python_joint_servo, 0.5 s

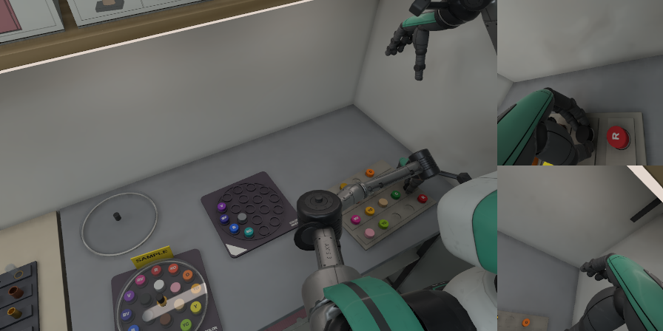R joints 104 22 -42 80 51 -114 36, 570 -133 424, 0 0 -100, 100 0 0, 96, tips 15 -12 123, 21 106 124, 4 106 125, -13 107 122, -28 104 102. L joints 81 -7 -87 72 46 -62 46, 485 -241 28, 0 0 -100, -77 64 0, 21, tips 15 -28 124, 24 -64 125, 6 -64 125, -10 -41 66, -22 -39 59. Torso joints 224. Base. Camera -14 377 821, 66 -14 -73, -24 -97 -3
right.servo_j([1.813, 0.379, -0.728, 1.389, 0.895, -1.994, 0.635])
right.gripper.move(0.096)
right.move_thumb(0.015, -0.012, 0.123)
right.move_index(0.021, 0.106, 0.124)
right.move_middle(0.004, 0.106, 0.125)
right.move_ring(-0.013, 0.107, 0.122)
right.move_little(-0.028, 0.104, 0.102)
left.servo_j([1.418, -0.130, -1.527, 1.261, 0.807, -1.079, 0.810])
left.gripper.move(0.021)
left.move_thumb(0.015, -0.028, 0.124)
left.move_index(0.024, -0.064, 0.125)
left.move_middle(0.006, -0.064, 0.125)
left.move_ring(-0.010, -0.041, 0.066)
left.move_little(-0.022, -0.039, 0.059)
torso.move(0.224)
base.move(0.000, 0.000, 0.000)

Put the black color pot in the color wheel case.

right.servo_j([1.814, 0.377, -0.729, 1.387, 0.894, -1.993, 0.635])
left.servo_j([1.455, -0.019, -1.473, 1.403, 0.847, -1.146, 0.792])
left.gripper.move(0.004)
left.move_thumb(0.016, -0.045, 0.119)
left.move_index(0.023, -0.056, 0.123)
left.move_middle(0.006, -0.055, 0.122)
left.move_ring(-0.010, -0.040, 0.060)
left.move_little(-0.020, -0.039, 0.055)
